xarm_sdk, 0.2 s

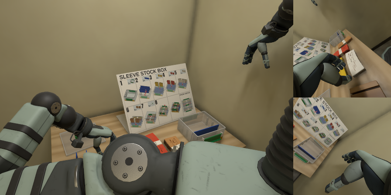R 579 -98 383, -11 -16 -98, 87 47 -18, 81, tips 13 -10 103, 18 89 104, 3 90 105, -11 90 102. L 274 376 111, -7 -16 -98, -77 63 -5, 29, tips 12 -18 105, 18 -60 105, 3 -60 105, -10 -60 102. Base. Camera -138 148 584, 85 19 -49, 24 -97 3
right.set_servo_cartesian([579.1, -98.4, 383.5, -169.8, 4.9, 119.4])
right.set_gripper_position(850)
right.move_thumb(12.5, -10.3, 103.3)
right.move_index(17.7, 89.0, 104.3)
right.move_middle(3.3, 89.6, 105.3)
right.move_ring(-10.5, 89.9, 102.2)
left.set_servo_cartesian([273.9, 376.3, 110.7, -177.3, -9.6, -129.6])
left.set_gripper_position(305)
left.move_thumb(12.3, -18.4, 104.7)
left.move_index(17.5, -60.2, 104.8)
left.move_middle(3.5, -59.7, 105.4)
left.move_ring(-10.5, -60.3, 102.2)
base.move(0.0, 0.0, 0.0)

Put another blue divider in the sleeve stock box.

right.set_servo_cartesian([579.5, -98.5, 383.4, -169.8, 4.9, 119.4])
left.set_servo_cartesian([244.5, 416.7, 107.7, -178.8, -3.7, -139.4])
left.set_gripper_position(309)
left.move_thumb(12.3, -18.5, 104.7)
left.move_ring(-10.5, -60.5, 102.2)
